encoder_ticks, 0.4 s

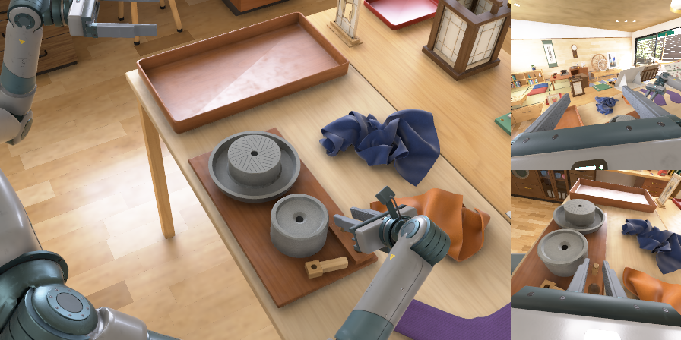R joints 46 32 -21 80 -93 90 -56, 702 -210 82, 13 76 -63, 99 -17 -1, 32. L joints 27 39 20 137 -108 72 9, 572 302 376, 83 -56 -7, -55 -83 6, 128. Torso joints 626. Camera 61 -702 1115, 41 52 -75, 79 -62 0
2567,2414,1813,2961,995,3073,1410,32,2354,2496,2275,3604,818,2873,2146,128,626

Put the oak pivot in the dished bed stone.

2553,2403,1803,2953,982,3053,1396,32,2354,2496,2276,3604,818,2873,2146,128,626
